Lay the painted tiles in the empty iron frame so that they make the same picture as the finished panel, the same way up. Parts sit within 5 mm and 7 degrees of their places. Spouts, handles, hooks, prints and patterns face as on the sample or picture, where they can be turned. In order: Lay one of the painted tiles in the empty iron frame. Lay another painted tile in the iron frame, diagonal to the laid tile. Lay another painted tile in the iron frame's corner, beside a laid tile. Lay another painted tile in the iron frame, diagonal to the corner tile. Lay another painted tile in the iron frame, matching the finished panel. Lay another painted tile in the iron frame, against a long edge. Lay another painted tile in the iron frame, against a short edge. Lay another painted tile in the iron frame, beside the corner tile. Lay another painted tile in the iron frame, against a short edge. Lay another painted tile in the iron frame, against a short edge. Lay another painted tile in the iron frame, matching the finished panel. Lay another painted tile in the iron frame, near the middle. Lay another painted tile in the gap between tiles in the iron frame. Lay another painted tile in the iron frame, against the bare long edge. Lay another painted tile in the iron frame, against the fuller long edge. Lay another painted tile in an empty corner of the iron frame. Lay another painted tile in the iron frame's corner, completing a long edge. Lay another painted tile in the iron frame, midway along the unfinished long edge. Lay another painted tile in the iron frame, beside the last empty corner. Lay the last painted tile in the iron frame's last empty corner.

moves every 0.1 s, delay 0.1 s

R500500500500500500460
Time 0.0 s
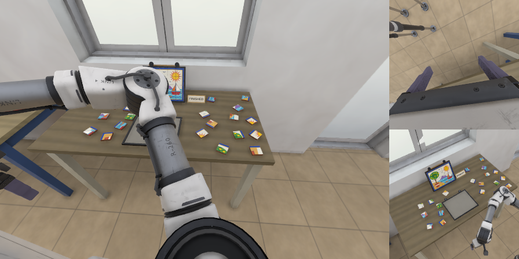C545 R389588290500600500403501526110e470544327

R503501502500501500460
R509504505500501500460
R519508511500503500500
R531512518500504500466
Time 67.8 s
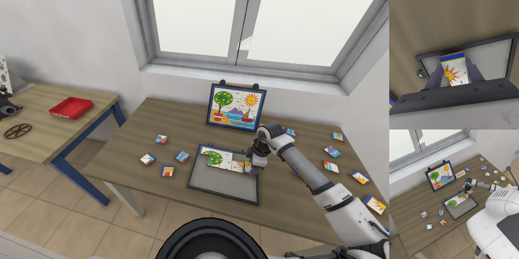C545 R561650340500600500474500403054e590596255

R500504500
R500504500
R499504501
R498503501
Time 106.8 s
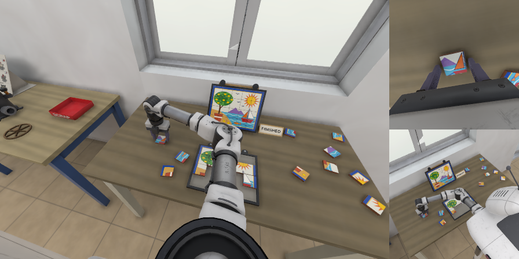C545 R451655388501600500598499479066e524594335

hold
R500500500
R500500500500500500479
hold
R500500500
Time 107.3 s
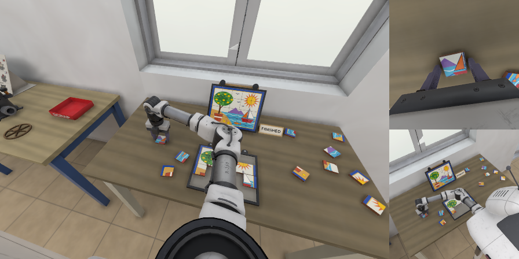C545 R451655388500600500598500479066e524595335

hold
hold
hold
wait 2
R500491500
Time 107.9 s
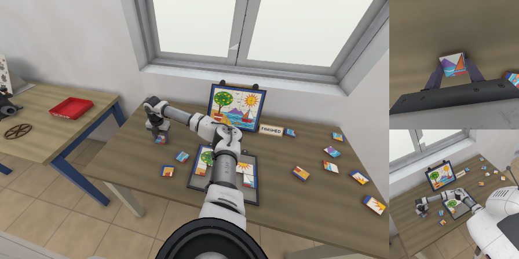C545 R451655388500600500598500479054e524595335

R501482499
R505476496
R512476492
R525480485
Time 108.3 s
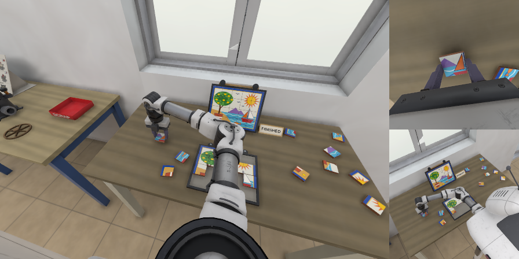C545 R453648387500600500598500479054e526592335

R536485478
R543493473
R546497472499501500500
R547500471
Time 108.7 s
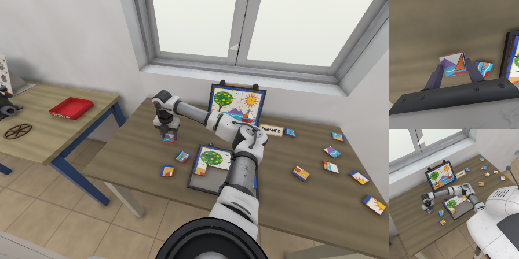C545 R467643378500600501598500479054e541590330

R547501470499501500500e544507469
R547501470e542508466
R547501471500501500500
R547501471
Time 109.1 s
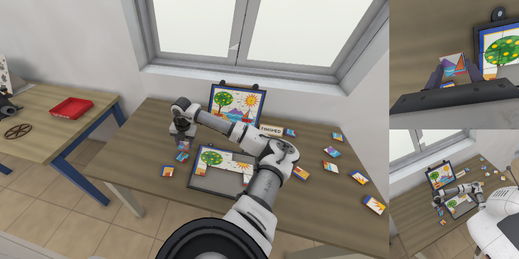C545 R487643366500600500597500478054e559592317

R547500470499501500500
R547500471
R547500471499501499500
R546501471
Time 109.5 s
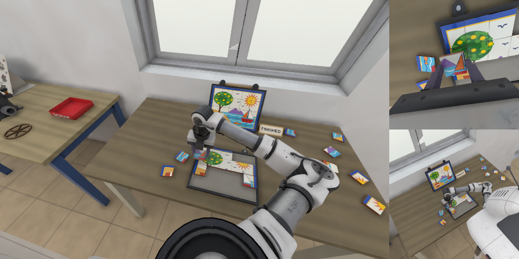C545 R509643352500600500597500476054e578593295

R546503471e525504448
R547505471500501500500
R546507471
R544508472
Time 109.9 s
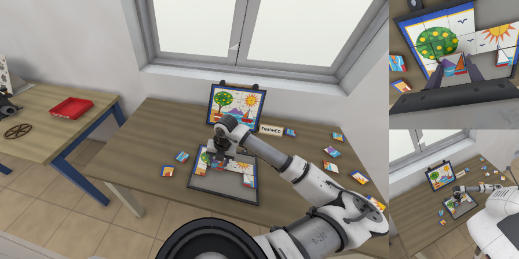C545 R528645340500600501597500475054e587594272

R541509474
R533509480499501500500
R523508486
R513506493
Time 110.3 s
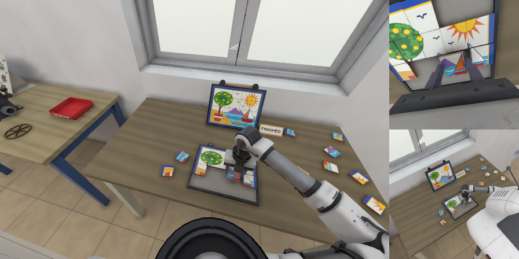C545 R542649331500600500597500474054e590594255

R506504497500500499500
R501502499
hold
hold
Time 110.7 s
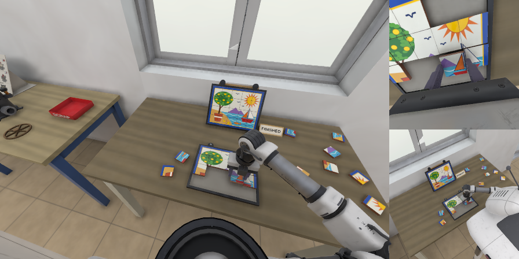C545 R543650330500600500597500474054e590594254

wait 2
R500501500
R499502500
R499504500
R500504500
R501504501
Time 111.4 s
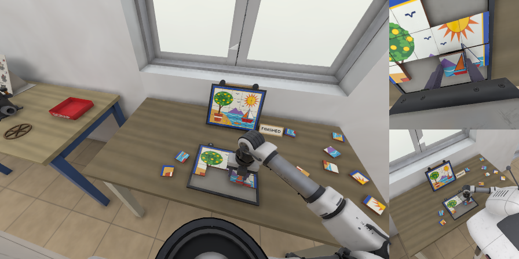C545 R543651330500600500597499474054e590595254

R502503502
R501503501
R501503500500500500512
hold
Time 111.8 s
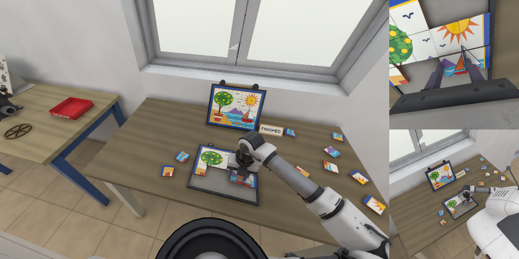C545 R544652331500600500597500474054e590595254

hold
hold
hold
hold
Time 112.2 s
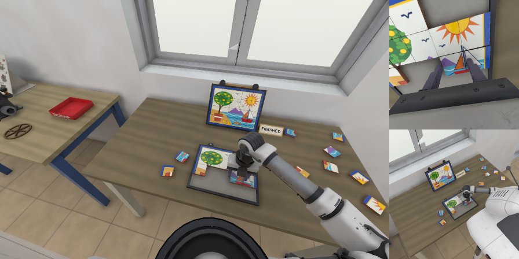C545 R544653331500600500597500474066e590595254

R500499500
R500494500e500502499
R500489500e500499501
R500484500
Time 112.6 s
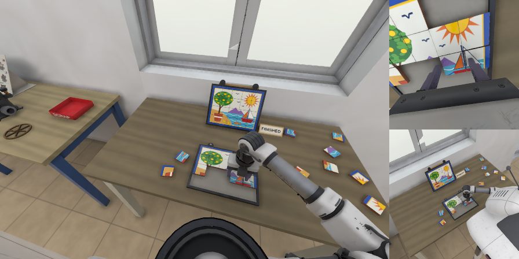C545 R544651331500600500597500474066e590596254

R500481500
R499483500
R499488500
R500494500
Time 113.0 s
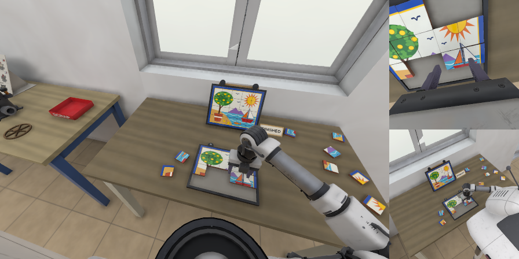C545 R544645331501600500597500474066e591593254

hold
hold
hold
B501499500
B502496499
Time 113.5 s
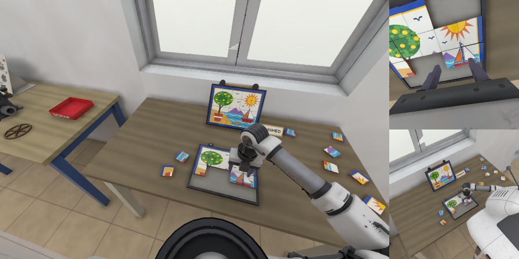C545 R544643331501600500597499474066e591592254

B504491497
B506485495
B509480494
B511476493
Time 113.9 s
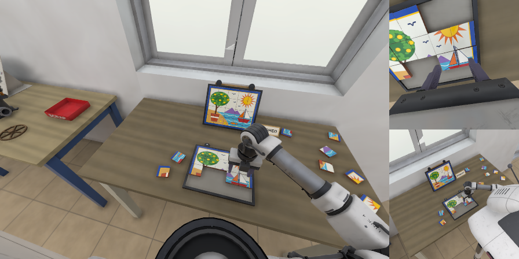C545 R544643331501600500597499474066e590592255

B513472491
B515468490
B516465489
B517462488
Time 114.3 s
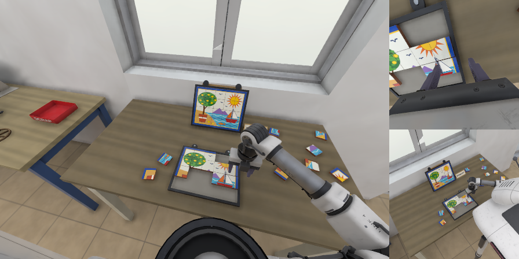C545 R544643331501600500597499474066e591592254

B519459487
B520457487
B520456487
B520455486
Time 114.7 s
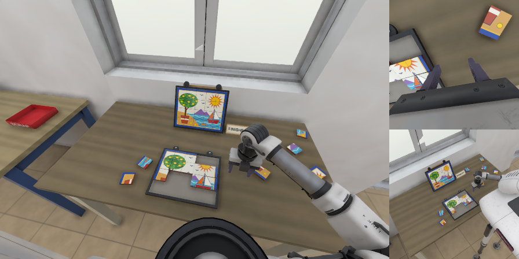C545 R544643331500600500597500474066e591592254

B521455486
B521455486
B520455486
B519457486
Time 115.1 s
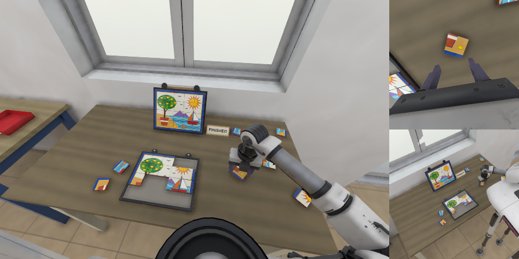C545 R544643331500600500597500474066e588592254

B519459487
B518461488
B516464489
B515468490
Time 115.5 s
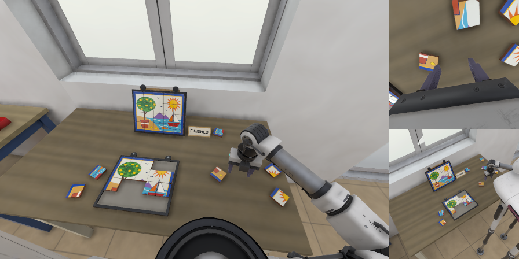C545 R544643331500600500597500474066e590592254

B513472491
B511475493
B509480494
B507485495
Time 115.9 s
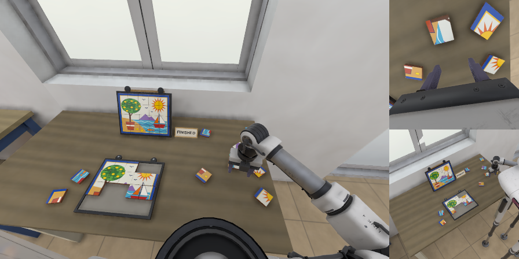C545 R544643331500600500597500474066e589592254

B505490496
B503494498
hold
hold
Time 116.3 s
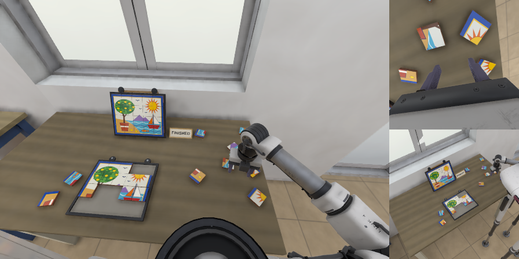C545 R544643331500600500597500474066e590592254

R500500501500499500500
R501501507500496500500
R502501516500491500500
R504503531500482500500
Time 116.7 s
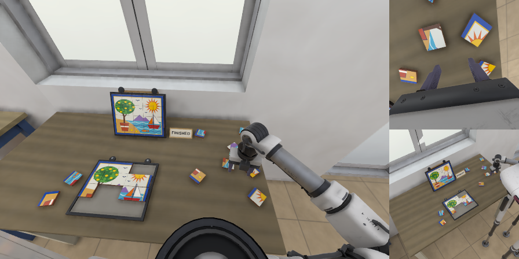C545 R544643334500600500598500480066e590591257

R506505544500474500500
R507508553500469500500
R507509556501467500500
R507509555501468500500
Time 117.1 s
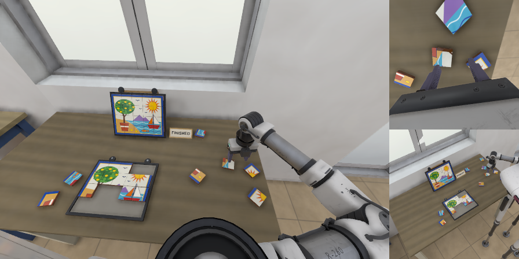C545 R547646354500600500598500522066e588589274

R507509552501470500500e486501540
R506509541500475500500
R504508529501482500500
R502505516501490499500
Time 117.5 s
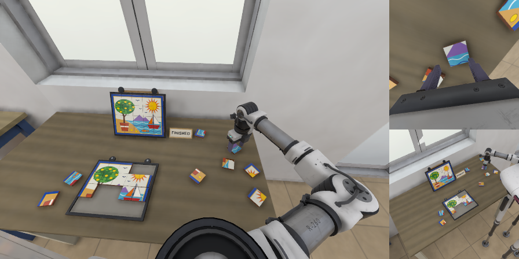C545 R549650370500600499585501552066e583589286

R501502507
hold
hold
R500500500
hold
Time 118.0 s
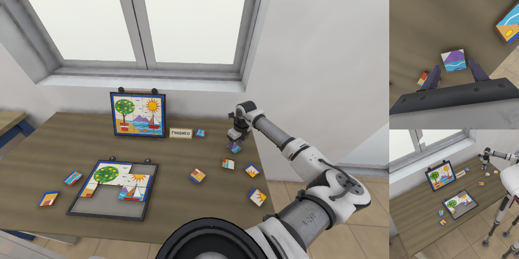C545 R549651373500600500582500557066e582589289

hold
R500504501
R500508501
R500509501
R500508501500501500500
R500507500
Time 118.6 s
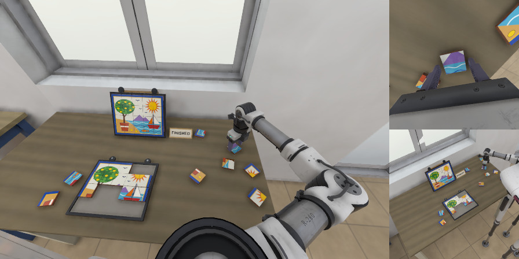C545 R549654374500600500582500557066e582591289

R499505500
hold
hold
R501500500500500500479
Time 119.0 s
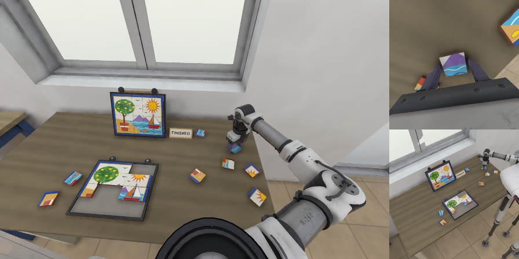C545 R549655374500600500583500556066e581591290

hold
R500500500
hold
hold
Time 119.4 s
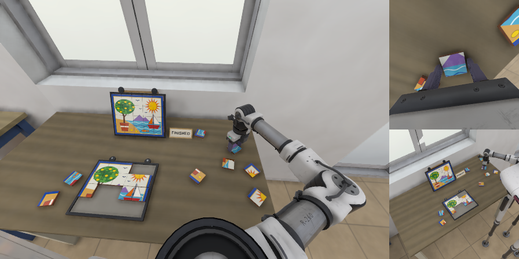C545 R549655374500600500583500556054e581591289

hold
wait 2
R500492500
R499483499
R494476497
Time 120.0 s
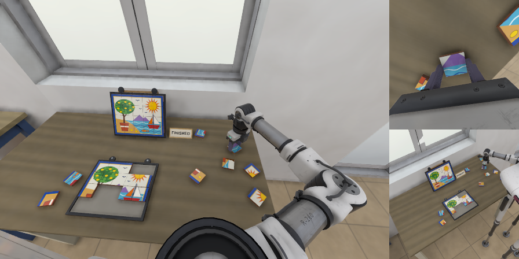C545 R549652374500600500583500556054e582590289

R486475494500502501500
R473479489500504500500
R460486483500506500500
R452493479500507500500e497503505
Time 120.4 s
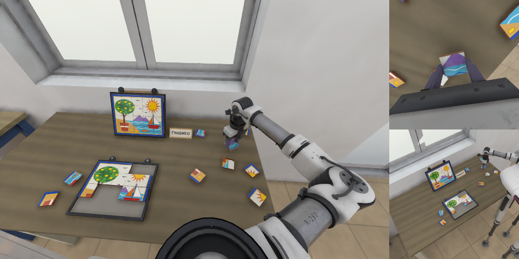C545 R539644369500600501585499552054e582586290

R449498478500507501500
R448500478499507501500
R448501477499507500500
R447500477500507500500
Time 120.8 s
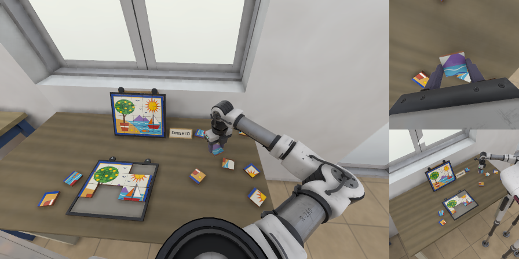C545 R520643361500600500590500544054e580588293

R447500477500508501500
R448500477500508501500
R448501477499507500500e479508527
R448500478499507500500
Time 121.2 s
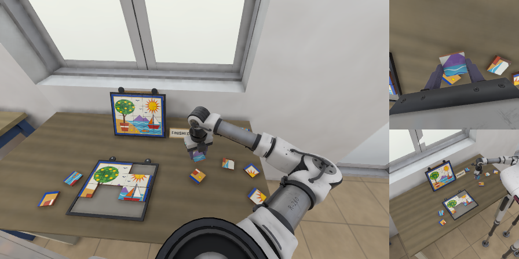C545 R498643351500600501594500534054e575589301

R448500478500508501500
R448500478500508501500
R448500477500507500500
R447500477500507500500
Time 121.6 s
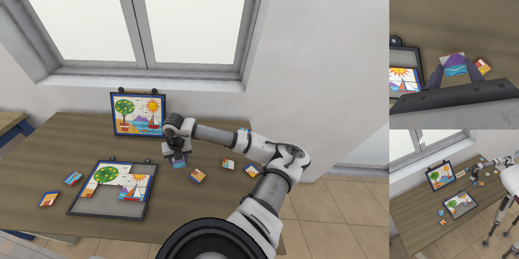C545 R477643342500600500597500524054e564592313

R447500478500508500500
R448500478500508501500e455507528
R448500478500507501500e452507526
R448501477500507501500e450507523
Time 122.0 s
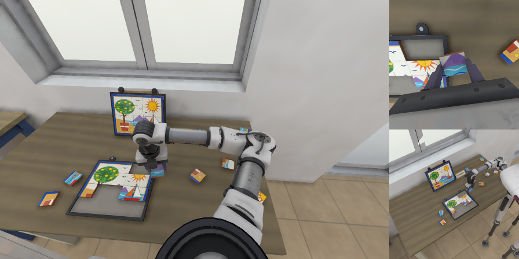C545 R452643332500600500599500512054e542594329

R448502477500508500500
R448504477500508500500
R448506478500507501500
R450507479500507501500
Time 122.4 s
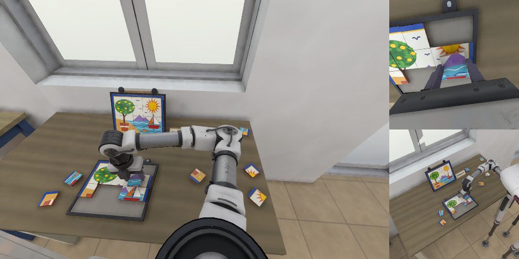C545 R431645322501600500600499501054e519596336

R454508480500506501500
R464508484500505500500
R474507489500504500500
R486505494
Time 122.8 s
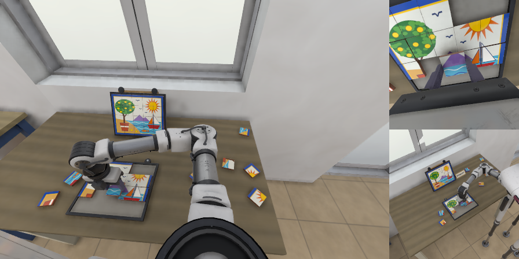C545 R416648316501600500600499494054e504597338

R494503497
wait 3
R500500500
hold
hold
R500502500
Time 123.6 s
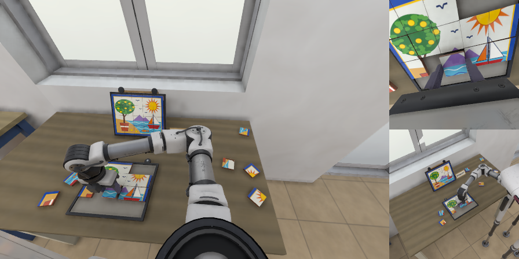C545 R413649315500600500600500493054e500598338

R501504500
R501506500
R501505500
R501504501
